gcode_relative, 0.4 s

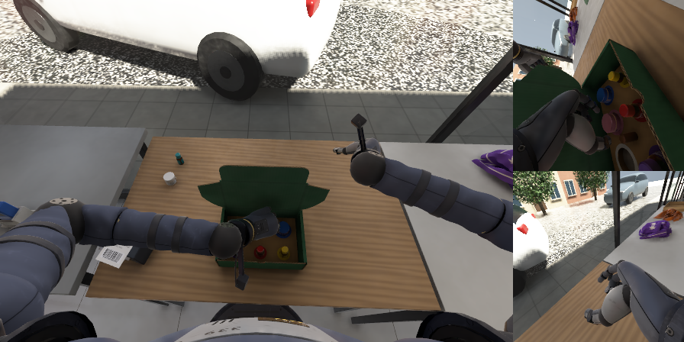R 579 -279 196, 65 27 -71, 38 -93 0, 39, tips 15 10 124, 15 83 125, 6 44 74, -10 40 66, -21 39 59. L 381 -15 62, 48 12 -87, -23 97 0, 33, tips 15 -14 125, 15 -79 126, 6 -44 74, -10 -41 65, -22 -39 59. Base. Head 0 54. Camera 123 0 705, 58 0 -81, 0 -100 0

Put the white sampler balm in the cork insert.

T1 G91 G1 X0.0 Y0.0 Z0.0 A0.0 B0.0 C0.0 S38.3
T2 G91 G1 X-5.5 Y55.8 Z39.0 A0.0 B-0.4 C11.0 S40.1
T2 M100 (thumb) 0.0 1.3 0.0
T2 M100 (index) 0.0 -1.5 0.0
